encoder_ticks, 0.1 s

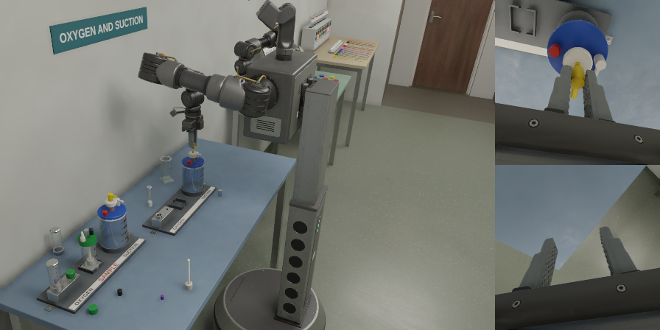R joints 113 66 -120 135 -77 0 -72, 358 -399 284, 0 0 -100, 75 -66 0, 52. L joints 100 6 -111 117 -68 0 19, 404 59 249, 0 0 -100, 0 -100 0, 16. Torso joints 882. Base. Camera -401 1607 1052, 30 -84 -46, -93 -36 6
3329,2797,680,3584,1171,2048,1233,52,3182,2120,790,3382,1270,2046,2267,16,882,0,0,2048

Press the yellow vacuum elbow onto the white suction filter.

3329,2797,680,3584,1171,2048,1232,52,3159,2115,778,3371,1275,2022,2259,0,882,0,0,2048
